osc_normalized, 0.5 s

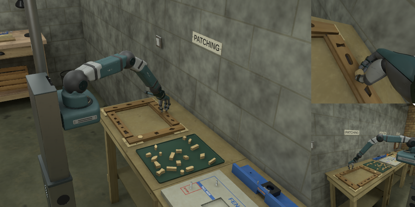R 703 291 43, -1 2 -100, 93 37 0, 19, tips 15 27 124, 21 60 126, 4 61 126. Base. Camera -255 -1377 1073, 42 78 -46, 88 -47 0

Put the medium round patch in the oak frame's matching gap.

[0.000, 0.001, -0.007, 0.000, 0.000, 0.000, 0.92, 0.000, 0.000, 0.000, 0.000, 0.000, 0.000, 0.000, 0.000, 0.000, 0.000, 0.000, 0.000]
